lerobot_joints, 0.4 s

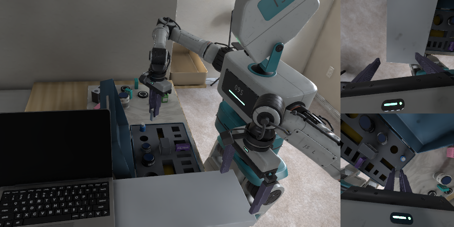R joints 108 56 -98 122 -78 90 45, 374 -221 1013, 0 0 -100, 36 -93 0, 15. L joints 128 68 -96 114 116 -111 50, 350 320 1147, 0 0 -100, 0 -100 0, 128. Torso joints 383. Base. Camera 770 664 1749, -38 -70 -61, -91 40 10
{"right_j1.pos": 108.2, "right_j2.pos": 55.7, "right_j3.pos": -98.1, "right_j4.pos": 122.2, "right_j5.pos": -77.9, "right_j6.pos": 90.5, "right_j7.pos": 44.8, "right_grip.pos": 12, "left_j1.pos": 128.3, "left_j2.pos": 67.7, "left_j3.pos": -95.8, "left_j4.pos": 113.5, "left_j5.pos": 116.2, "left_j6.pos": -110.9, "left_j7.pos": 50.0, "left_grip.pos": 100, "t1.pos": 383.2, "forward.pos": 0.0, "left.pos": 0.0, "turn_left.pos": 0.0}

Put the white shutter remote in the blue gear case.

{"right_j1.pos": 109.0, "right_j2.pos": 51.4, "right_j3.pos": -97.5, "right_j4.pos": 130.7, "right_j5.pos": -76.3, "right_j6.pos": 87.8, "right_j7.pos": 74.6, "right_grip.pos": 0, "left_j1.pos": 128.3, "left_j2.pos": 67.8, "left_j3.pos": -95.8, "left_j4.pos": 113.5, "left_j5.pos": 116.1, "left_j6.pos": -110.9, "left_j7.pos": 49.9, "left_grip.pos": 100, "t1.pos": 383.3, "forward.pos": 0.0, "left.pos": 0.1, "turn_left.pos": 0.0}
